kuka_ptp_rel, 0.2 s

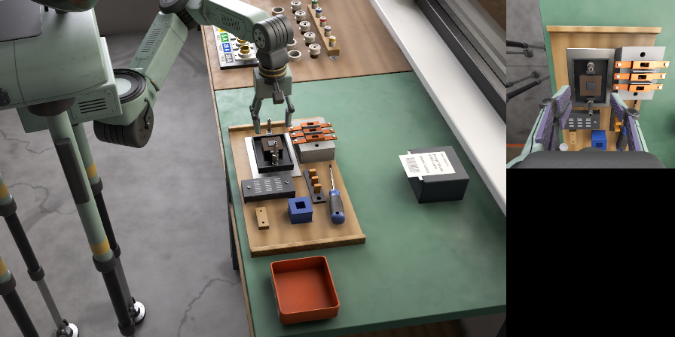R joints -57 108 65 122 61 99 27, 576 -60 127, 0 0 -100, 99 -15 0, 66. Torso joints 600. Base. Camera 219 -1094 1012, 20 69 -69, 96 -30 -1

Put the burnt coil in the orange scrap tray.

PTP_REL {A1 0.11, A2 -0.53, A3 1.22, A4 1.05, A5 1.27, A6 -0.66, A7 0.06}
